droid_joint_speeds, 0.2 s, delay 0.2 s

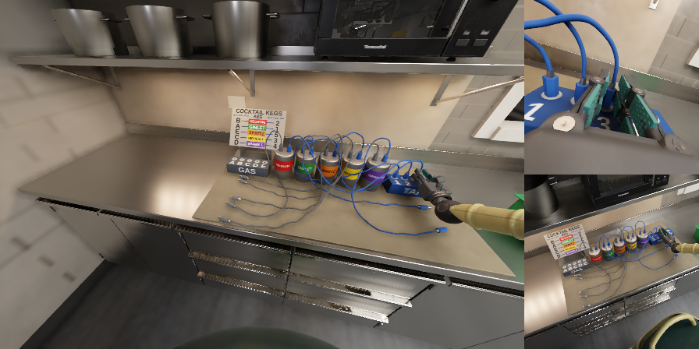R joints 124 66 21 93 -47 41 158, 892 -644 110, 100 -7 1, -7 -100 -2, 18. Torso joints 661. Base. Camera 136 11 604, 80 10 -60, 13 -99 0

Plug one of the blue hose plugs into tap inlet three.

[-0.01, 0.00, 0.00, 0.00, 0.00, 0.01, 0.00, 1.00, -0.001, 0.000, 0.000, 0.00]
